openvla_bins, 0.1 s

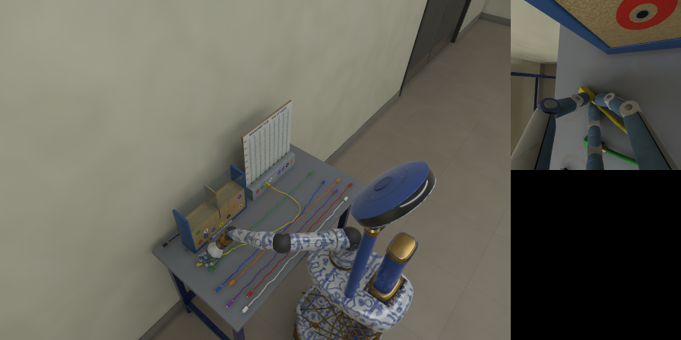R -276 494 1960, -61 68 41, 73 28 63, 9, tips 0 -19 146, 9 2 147, -9 2 147. Base. Camera 1768, -3 -69 -72

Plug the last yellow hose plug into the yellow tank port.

129 122 123 127 127 129 26 128 128 128 128 128 128 128 128 128 128 128 128
